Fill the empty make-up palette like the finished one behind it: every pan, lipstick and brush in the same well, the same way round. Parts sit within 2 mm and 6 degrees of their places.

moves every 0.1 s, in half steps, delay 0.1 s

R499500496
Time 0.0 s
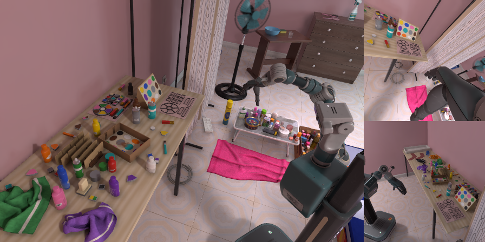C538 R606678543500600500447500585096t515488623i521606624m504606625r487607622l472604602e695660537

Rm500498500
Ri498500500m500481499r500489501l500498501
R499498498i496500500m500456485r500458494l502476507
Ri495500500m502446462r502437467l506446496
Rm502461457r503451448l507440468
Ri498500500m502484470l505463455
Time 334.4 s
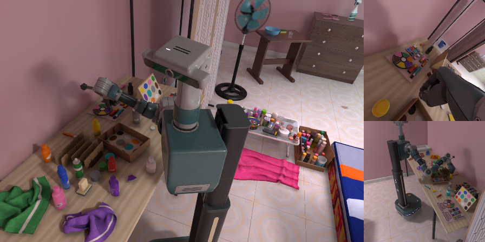C538 R421707538500600500512500599000t515539624i517550625m507544569r490541561l479540555e495692506

R501498497
Ri500497499
hold
hold
R489498493500496500500
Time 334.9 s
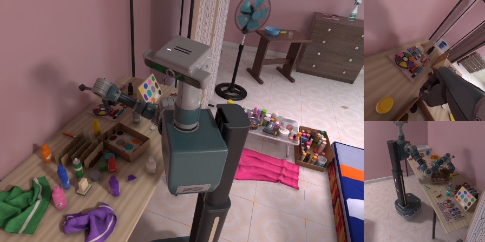C538 R421707537500600500511500599000t515539624i517550625m507544569r490541561l479540555e494692505

R475500489500492500500
R456500483500486500500
R442502477500480500500
R425502472500474500500
R416508469501472502500
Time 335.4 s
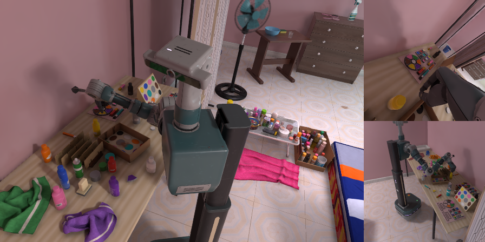C538 R410707533501600500500500600000t515539624i517550625m507544569r490541561l479540555e489691505

R413524466501470502500e453492490
R415544467501472502500e457498485
R420558470501472502500
R425564470499474503500
R429562471499476503500
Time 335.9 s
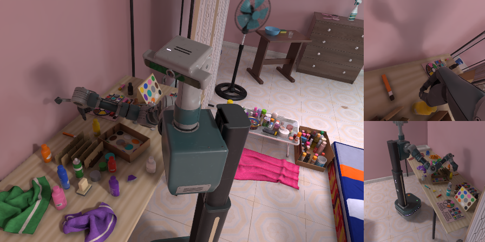C538 R388717526500600500475500597000t515539624i517550625m507544569r490541561l479540555e477690502

R434558473501478502500
R444552477501480502500
R453546480501484502500
R466540486501488502500
R478534490500492500500
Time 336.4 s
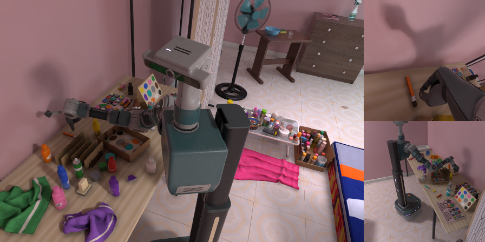C538 R373731520500600500459500591000t515539624i517550625m507544569r490541561l479540555e468692494

R490526495
R499518496501498502500
hold
R504502499
Ri501497499
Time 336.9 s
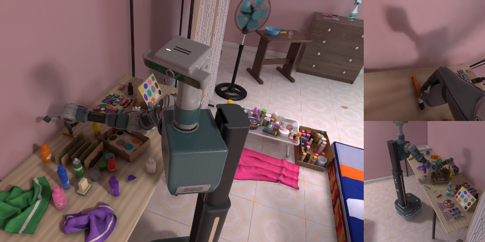C538 R371736520500600500456500590000t515539624i517550625m507544569r490541561l479540555e466693492

hold
R501498497
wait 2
R498500501500498500500t500503499
R496504501500496500500
R496506499
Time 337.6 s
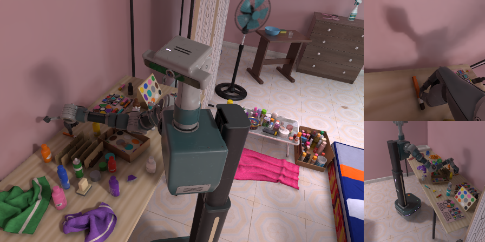C538 R370736520500600500456500590000t515539624i518550625m507544569r490541561l479540555e466693492

R499508498
R501508497
R504508499
R504508499
R502498499
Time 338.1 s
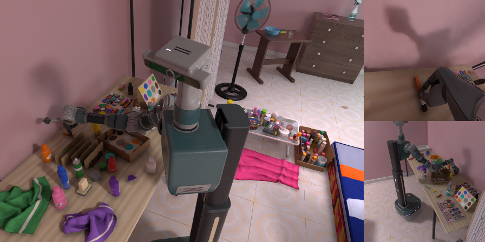C538 R370739520500600500455500589000t515539624i518550625m507544569r490541561l479540555e465693491

Ri500498499
hold
hold
hold
hold
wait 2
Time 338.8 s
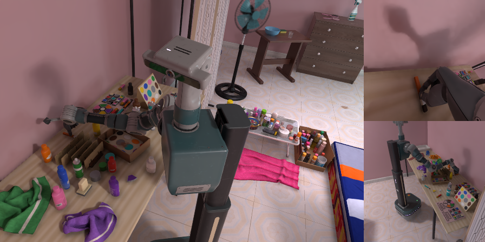C538 R370739520500600500455500589000t515539624i517550625m507544569r490541561l479540555e465693491

hold
R506498500
R508500499
R515500499
R519500500
R523500501
R527502499
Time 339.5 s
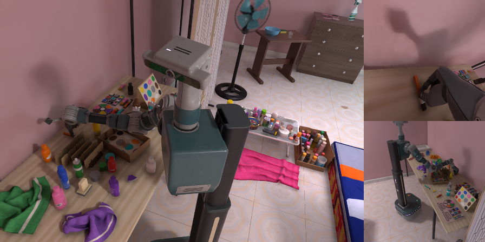C538 R372739520500600500455500589000t515539624i517550625m507544569r490541561l479540555e467694492

R529502499
R532500500
R523500501
R512500498
hold
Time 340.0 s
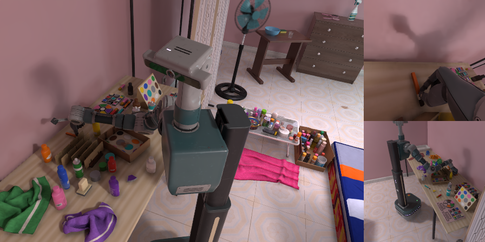C538 R378739521500600501455499589000t515539624i517550625m507544569r490541561l479540555e474695495

hold
R501498497
R502494499t500501499i500501500
R502488499t500495500i499508501m500500503r499500502l500500502
R502484499t500489501i498515501m500500505l500499504
R501486497t500489501i498514500m500500505r500500502
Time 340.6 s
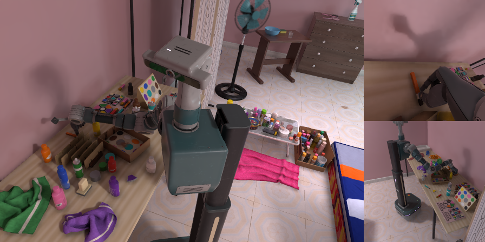C538 R378738521500600500455500589000t515536623i517555626m507543570r490541562l479540557e474695495

R501490497m500500502r500500502l500500502
Ri499503500m500500501r500500502l500500501
R502496499
Rr500499501
Rt500501500r500499501
R504494499
R504482499
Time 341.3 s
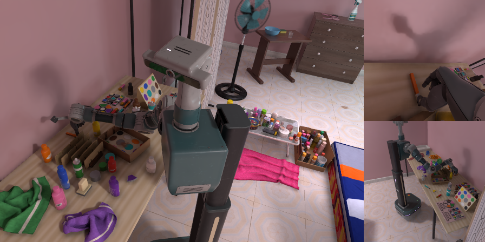C538 R378736521500600500455500589013t515527624i515567626m507543574r490540566l478539560e474695495

R501470497500504500500
R499466498500516500500
R499470498500532500500
R499482498500546500500
R499492496500556500500
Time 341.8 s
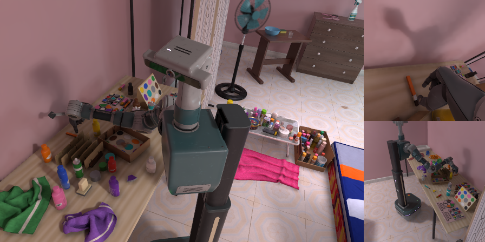C538 R378730521500600500465500594012t515528624i515567626m507543574r490540566l478539560e471694494

R499502496500558500500
R499504498500556500500
R500508500502550499500
R500510500502544499500
R501518497502534499500
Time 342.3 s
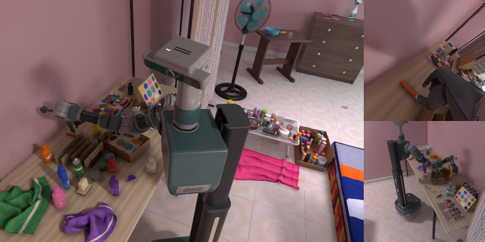C538 R377731521500600500512500599012t515528624i515567626m507543574r490540566l478539560e458693485

R501522497500524500500
R501524497500514500500
R502518499
R502510499
hold
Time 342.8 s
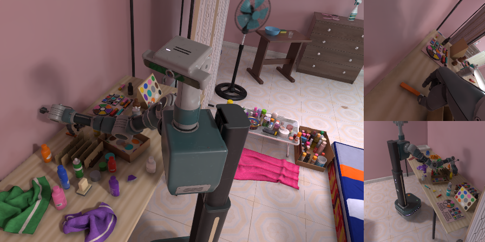C538 R377736520500600500531500595012t515528624i515567626m507543574r490540566l478539560e452691480

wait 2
R501498497
R497500499500498500500
R491500499
R489502499500498500500
R491502497500496500500
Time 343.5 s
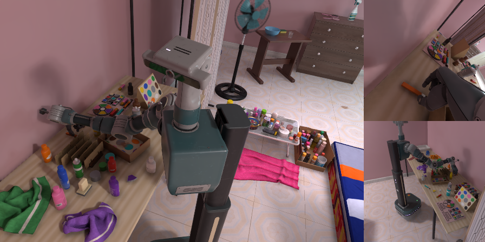C538 R376737521500600500530500595012t515528624i515567626m507543574r490540566l478539560e451690479

R493502498
R497504499
R502508499
R504510499
R504510499
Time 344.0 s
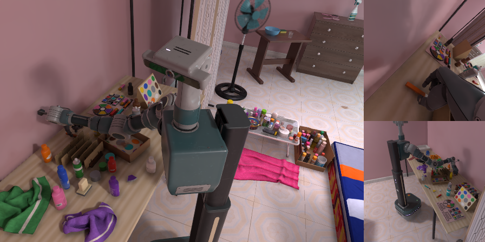C538 R374739520500600500529500596012t515528624i515567626m507543574r490540566l478539560e449689478

R502510499
R502510499
R501510497
R503510497
R503498497
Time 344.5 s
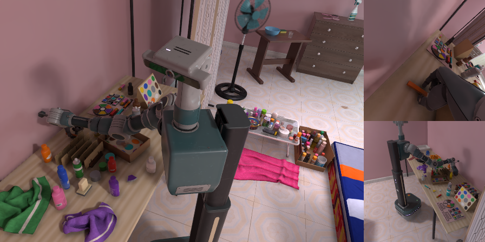C538 R374742521500600500529500596012t515528624i515566626m507543574r490540566l478539560e449689478

hold
hold
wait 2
Ri500499499
Rt500504500i501494500
R504496499i500495500
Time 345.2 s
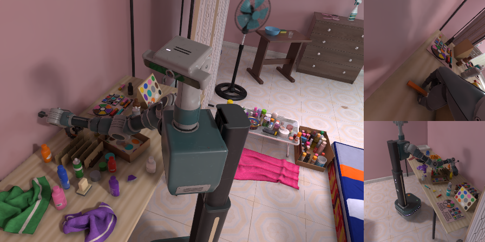C538 R374742520500600500529500596012t515528624i515566626m507544574r490540566l478539560e449690478

Rt500504500i500496500
Rt500504500i501495500
Rt500504500i501495500
Rt500504500i501495500
Rt500501499i500498499
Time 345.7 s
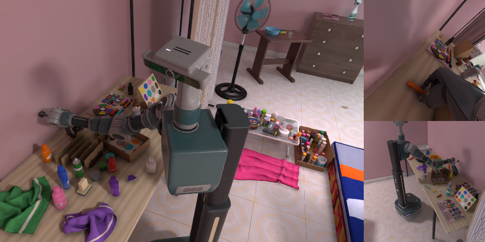C538 R374741520500600500529500596003t515534624i516559626m507544574r490540566l478539560e449690478

Rt501505498i501494497m500500498r500500499l501500499
Rt501507498i501493497m500500497r500500497l501500497
Ri501493498m500500497
Rm500500497r500500497l501500497
Rm500500497r500500497
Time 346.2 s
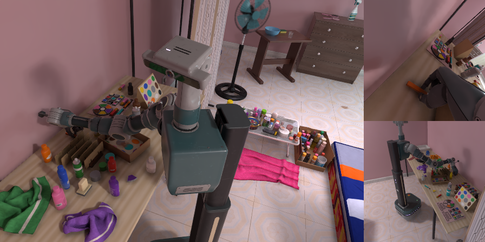C538 R374741521500600500529500596001t515535624i516558625m507544571r490540563l479539557e449690478

Rm500500497l500500498
Rm500500497r500500497l500500498
hold
Rm500500497r500501498l500501498
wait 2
R501484497m500501499r500501499l500501499
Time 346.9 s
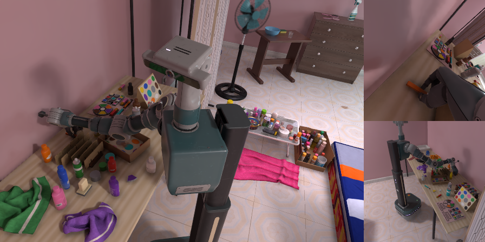C538 R374741521500600500529500596001t515535624i516557625m507544565r490541558l478540553e449690478

R503466497
R506446494501494502500
R511434490500488500500
R517418482500478500500
R521408474500470500500
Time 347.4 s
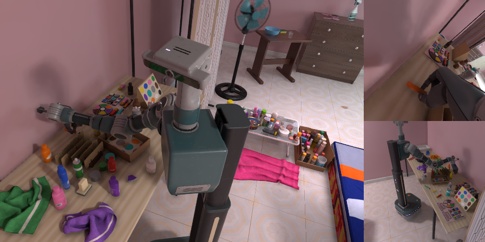C538 R375732520500600500525500597002t515534624i516557625m507545564r490542558l478541552e452690480

R532410464500456500500
R540420455499444498500
R543428452499436498500e563508551
R542432450498436501500e556500549
R539438453498442501500e550494542
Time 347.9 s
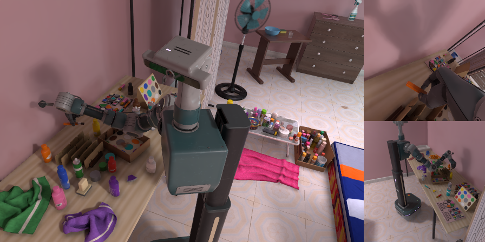C538 R382711511500600501485499599002t515534624i516557625m507545564r490542558l478541552e464694490

R534444457500448500500
R530452465499454498500
R526458470499462498500
R522466476498470501500
R516474480498478501500
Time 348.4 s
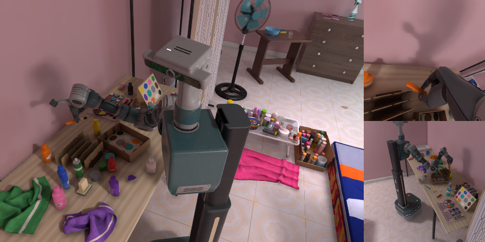C538 R391698501500600501444500583002t515534624i516557625m507545564r490542558l478541552e474692498

R511486488498488501500
R505494496500496500500
hold
hold
R501498497 B499499499
B497495497
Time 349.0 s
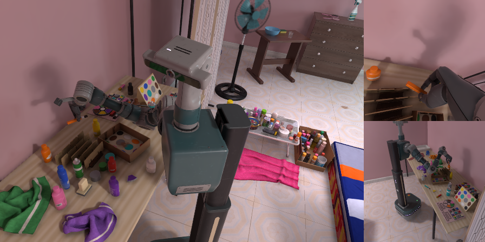C538 R393695498500600500436500576002t515534624i516557625m507545564r490542558l478541552e476691500

B493490493
B489484489
B486478486
B483473483
B479469479
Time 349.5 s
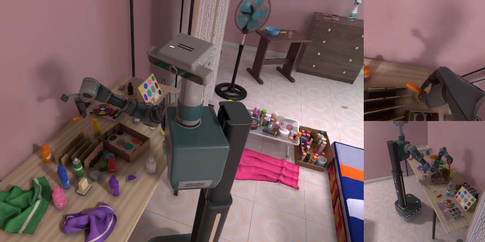C538 R398695508500600500438500578002t515534624i516557625m507545564r490542558l478541552e481691507

B475465476
B473460473
B471457471
B469454469
B466452467
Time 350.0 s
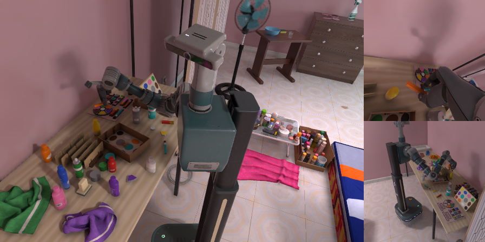C538 R417694539500600500445500583002t515534624i516557625m507545564r490542558l478541552e500691531

B465449466
B464448464
B463447464
B463447464
B463447464
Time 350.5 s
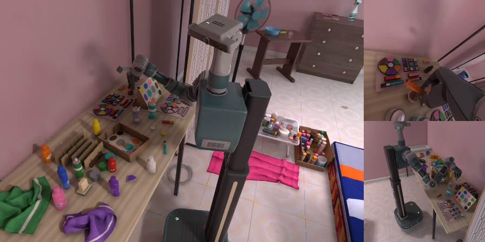C538 R449695579500600500455500589002t515534624i516557625m507545564r490542558l478541552e530691561

B464448465
B465450465
B466451467
B468454468
B470456471
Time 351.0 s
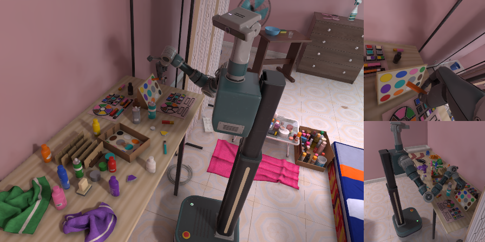C538 R486695616500600500467500594002t515534624i516557625m507545564r490542558l478541552e564691588

B473460473
B475464476
B478468479
B482473482
B486478485
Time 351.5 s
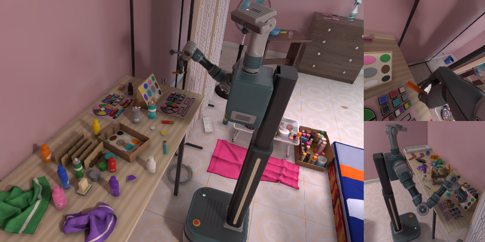C538 R516695641500600500476500597002t515534624i516557625m507545564r490542558l478541552e591691605

B489483488
B492488492
B496494496
hold
Rt501507498i500495499r499501500
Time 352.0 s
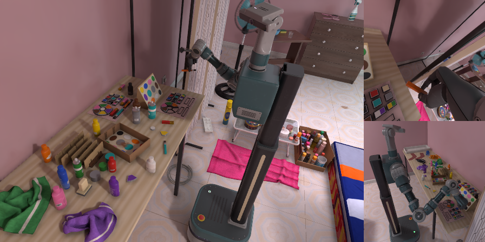C538 R529695650500600500479500598002t515534624i516557625m507545564r490542558l478541552e603691611

hold
hold
Ri501493498
hold
hold
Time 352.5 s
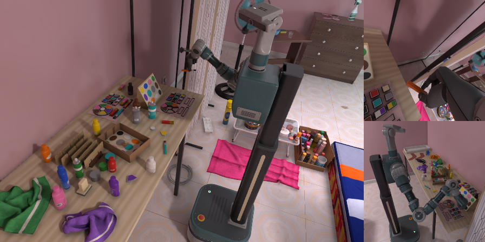C538 R529695649500600500479500598002t515535624i516558626m507545564r489542558l478541552e603691611

R501500496
R506508485500498500500
R510520473500494500500
R514534460500488500500
R516548448500480500500
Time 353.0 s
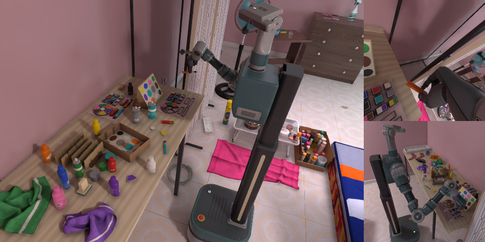C538 R530697646500600500477500597002t515535624i516558626m507545564r489542558l478541552e605693610

R520566441500466500500
R522578438500450500500
R521580442498440501500
R519576449498436501500
R515570457501436502500
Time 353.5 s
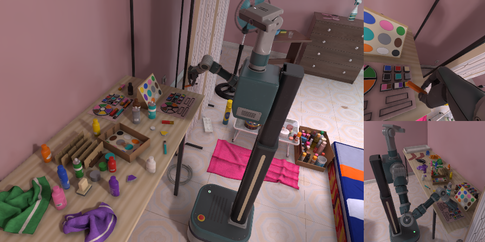C538 R535715633500600500442500581002t515535624i516558626m507545564r489542558l478541552e623698601

R513566462501438502500
R511556469501446502500
R508548474498454501500
R506542481500464500500
R504538486500474500500
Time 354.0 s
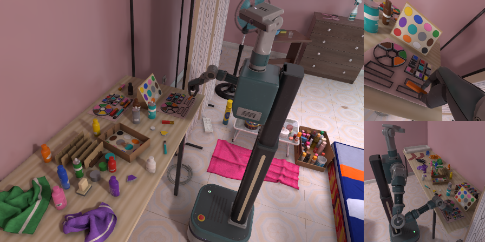C538 R537730625500600500410500545002t515535624i516558626m507545564r489542558l478541552e638694597

R503530491500486500500
R503520495
R501510496
R499504498
R499500498
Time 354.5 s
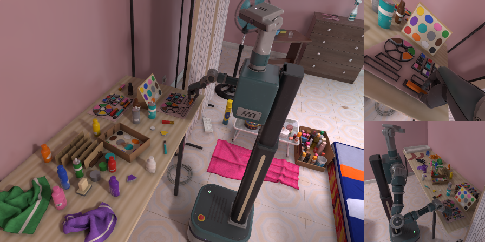C538 R538736623501600500407500536002t515535624i516558626m507545564r489542558l478541552e640693596

hold
R501500497
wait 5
R497500497
hold
hold
hold
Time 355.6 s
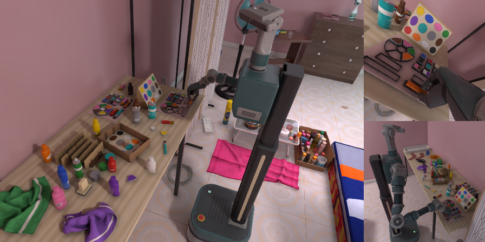C538 R537737623501600500407501536002t515535624i516558626m507545564r489542558l478541552e640693596

Rt499506498
R497500497501498502500
R492502496
R492504496
R495504497
R499506498
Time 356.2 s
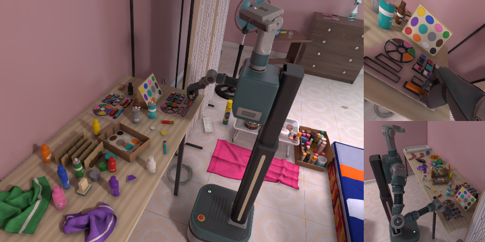C538 R536737623500600500407500536001t514535624i516558626m507545564r489542558l478541552e639694596

R501506497t502506498
R501504497
R501502497
R499502498
hold
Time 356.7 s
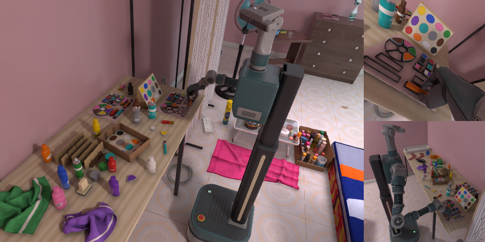C538 R536739623500600500407500536002t515535624i516557626m507545564r489542558l478541552e639694596

hold
hold
hold
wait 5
R499498498500506500500
R502498499500508500500
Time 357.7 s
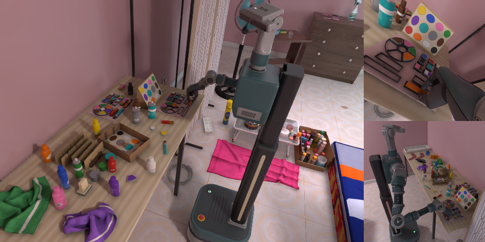C538 R536739623500600500407500536002t515534624i516557626m507545564r489542558l478541552e639694596

R501500497500506500500
hold
hold
hold
Rt501504499i501496498
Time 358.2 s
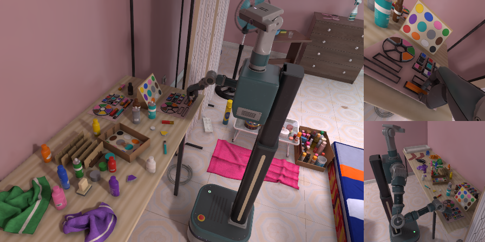C538 R536739623500600500408500539002t515535624i516557626m507545564r489542558l478541552e639695595

Rt500501500i500499500
Rt500499500i500501500
Rt500499500i500501500
Rt500498500i500502500
Rt500497500i499503500
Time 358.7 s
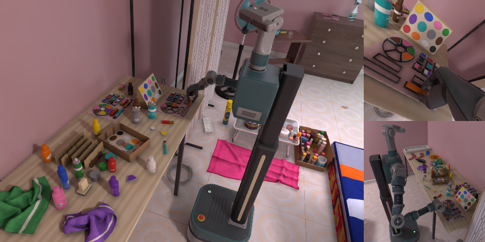C538 R536739623500600500408500539004t514533624i516559626m507545564r489542558l478541552e639695595

hold
Rt501500500i499503500m500500501r500500501l500500501
Rt501502500
Rt500502500i499503500
R499498498i500503500
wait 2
R500498500
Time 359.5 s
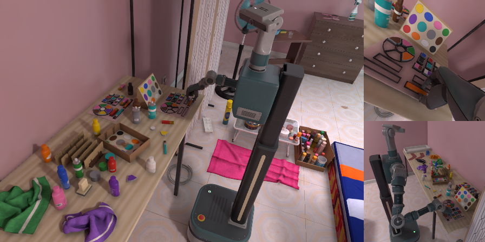C538 R536739623500600500408500539007t515532624i516563625m507545565r490542559l478541553e639695595

R500496500
R499492498
R499490498i499500500
R501486497t500499500m500498504r500500502l501498503
R501486497i500499500m500499503l501499504
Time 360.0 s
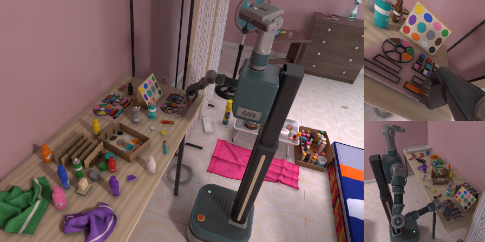C538 R536738623500600500408500539007t515532624i515564626m507545565r490542559l478541553e639695595

Rr501497504l500500503
Rm499500502r500499504l500500503
Rr500498503
Rm500500502r500500502
R499494498t501497500i500502500m500500502r500500502l501500501
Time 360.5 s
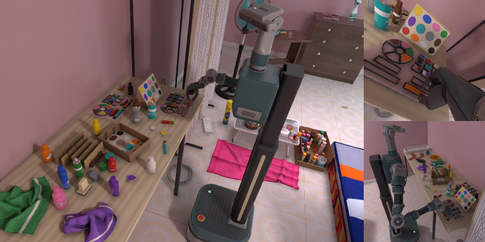C538 R536736623500600500408500539007t515531624i515563626m506543570r490540564l478540558e639695596

R501480497m500500502
R501468491500494500500m500500502
R504464473500480500500t500499500m500500502l500499501
R506468454500464500500m500500502
R508478434500450500500
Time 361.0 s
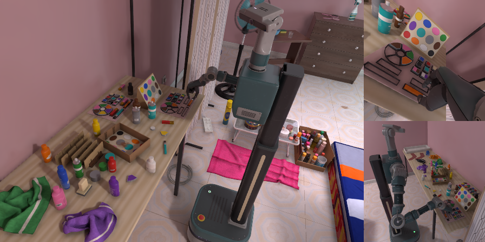C538 R536731621500600500406500534011t515529624i515565626m506543572r490540566l479539559e640692598

R510486423500440500500
R510492417500434500500
R508492417498434501500
R506494416498434501500
R504496418498434501500e478472535
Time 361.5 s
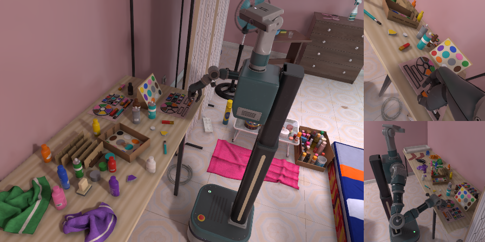C538 R538727603500600501401500483011t515529624i515565626m506543574r490540566l478539560e643681606

R500496418500432500500e467480534
R498496418500432500500
R496496419498434501500
R494498420498434501500
R491498421498434501500
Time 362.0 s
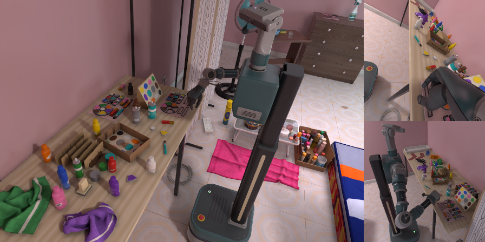C538 R539727582500600501427500431011t515529624i515565626m506543574r490540566l478539560e634676614

R486498420498432501500
R482498422500432500500
R481500424500434500500
R479500425500434500500
R477500425500434500500
